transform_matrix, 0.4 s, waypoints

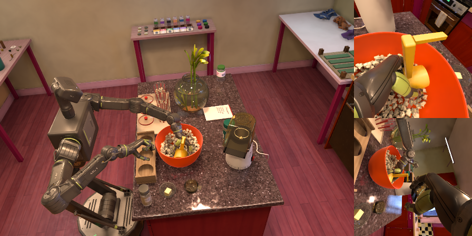R 472 -236 1198, 71 -7 -70, 34 91 25, 42, tips 15 19 124, 24 75 125, 6 76 125, -10 40 66, -21 39 59. L 622 -93 1001, -35 -60 -72, -94 23 26, 68, tips 16 -7 125, 21 -89 126, 4 -90 126, -13 -91 121, -28 -85 109. Base. Camera 671 -1177 2267, -3 75 -66, 100 -2 -7
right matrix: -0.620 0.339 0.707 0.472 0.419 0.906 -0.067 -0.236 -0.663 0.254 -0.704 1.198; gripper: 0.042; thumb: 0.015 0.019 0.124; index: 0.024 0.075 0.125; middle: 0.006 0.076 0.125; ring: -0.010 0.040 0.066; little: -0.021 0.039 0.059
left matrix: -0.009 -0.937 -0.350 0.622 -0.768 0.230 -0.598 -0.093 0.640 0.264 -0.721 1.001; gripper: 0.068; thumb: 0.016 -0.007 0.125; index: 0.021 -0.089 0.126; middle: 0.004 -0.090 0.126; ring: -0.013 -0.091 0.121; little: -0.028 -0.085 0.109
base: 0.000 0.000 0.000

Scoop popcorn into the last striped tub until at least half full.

right matrix: -0.620 0.339 0.707 0.471 0.418 0.906 -0.067 -0.236 -0.663 0.254 -0.704 1.198; thumb: 0.015 0.018 0.124; little: -0.021 0.039 0.060
left matrix: -0.046 -0.940 -0.338 0.629 -0.812 0.233 -0.536 -0.059 0.582 0.250 -0.774 0.969; gripper: 0.053; thumb: 0.017 -0.038 0.121; index: 0.021 -0.072 0.125; middle: 0.004 -0.080 0.125; ring: -0.012 -0.086 0.122
